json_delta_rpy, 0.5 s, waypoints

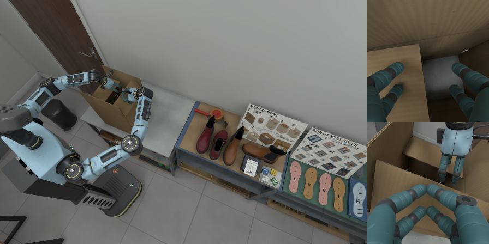R 559 -24 454, -15 78 -61, 86 41 31, 0, tips 19 -9 131, 19 5 131, -19 5 131, -19 -11 131. L 597 151 374, 42 3 -91, 5 -100 -1, 65, tips 19 41 131, 19 -41 131, -19 -45 131, -19 41 131. Base. Camera 221 -746 1482, 36 27 -89, 60 -80 0

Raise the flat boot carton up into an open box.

{"right": {"position": {"x": -14.8, "y": -12.5, "z": -1.7}, "rotation": {"roll": 1.6, "pitch": 20.7, "yaw": -9.3}, "thumb": {"thumb_x": 0.0, "thumb_y": 4.5, "thumb_z": -1.6}, "index": {"index_x": 0.0, "index_y": -6.5, "index_z": -2.7}, "middle": {"middle_x": 0.0, "middle_y": -5.4, "middle_z": -3.1}, "ring": {"ring_x": 0.0, "ring_y": 5.3, "ring_z": -2.0}}, "left": {"position": {"x": 0.8, "y": -3.2, "z": -2.9}, "rotation": {"roll": -0.6, "pitch": -0.1, "yaw": -0.1}, "thumb": {"thumb_x": 0.0, "thumb_y": 0.2, "thumb_z": 0.0}, "index": {"index_x": 0.0, "index_y": -0.4, "index_z": 0.0}, "middle": {"middle_x": 0.0, "middle_y": 11.8, "middle_z": 0.9}, "ring": {"ring_x": 0.0, "ring_y": 0.4, "ring_z": 0.0}}, "base": {"forward": -0.3, "left": -0.1, "turn_left": 0.0}}
